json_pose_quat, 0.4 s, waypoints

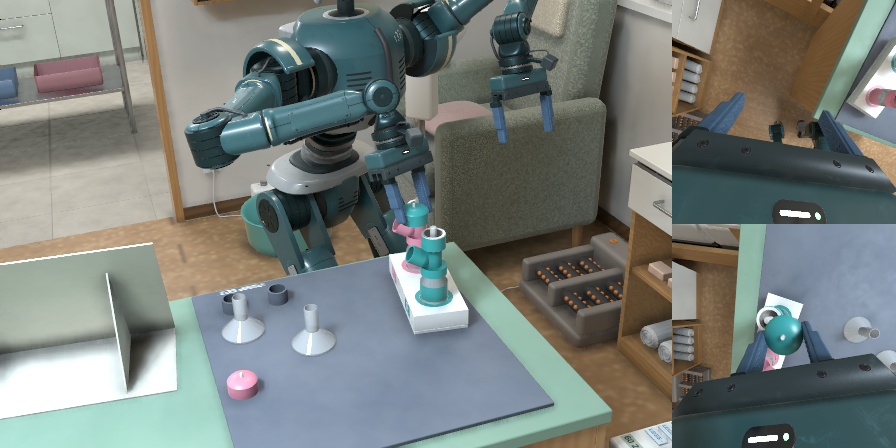R 480 -274 1003, 36 -2 -93, -7 -100 0, 48. L 428 119 1020, 29 -9 -95, -28 -96 1, 104. Base. Camera 1396 -1237 1673, -68 58 -46, 67 74 -6
{"right": {"position": [0.480, -0.274, 1.003], "rotation": [0.005, 0.982, -0.034, 0.185], "gripper": 0.048}, "left": {"position": [0.428, 0.119, 1.020], "rotation": [0.025, 0.978, -0.137, 0.153], "gripper": 0.104}, "base": [0.000, 0.000, 0.000]}

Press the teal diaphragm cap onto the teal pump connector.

{"right": {"position": [0.495, -0.261, 0.995], "rotation": [-0.035, 0.970, -0.038, 0.239], "gripper": 0.039}, "left": {"position": [0.428, 0.118, 1.020]}}
